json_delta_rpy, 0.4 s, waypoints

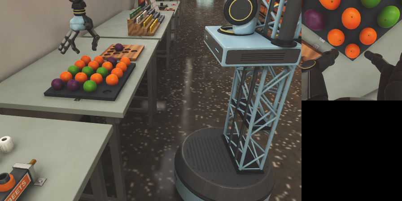R 811 -159 936, 0 0 -100, 87 50 0, 68, tips 0 -47 176, 30 124 157, 0 44 178, -30 125 157. Camera 448 1068 1318, 1 -86 -51, -100 0 -2

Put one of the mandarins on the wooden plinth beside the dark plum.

{"arm": {"position": {"x": 30.1, "y": 54.0, "z": -14.0}, "rotation": {"roll": 0.0, "pitch": 0.0, "yaw": 0.4}, "thumb": {"thumb_x": 0.0, "thumb_y": 0.1, "thumb_z": 0.0}, "index": {"index_x": 0.0, "index_y": -0.2, "index_z": 0.6}, "middle": {"middle_x": 0.0, "middle_y": 1.0, "middle_z": 0.0}, "ring": {"ring_x": 0.0, "ring_y": 0.3, "ring_z": 0.1}}}
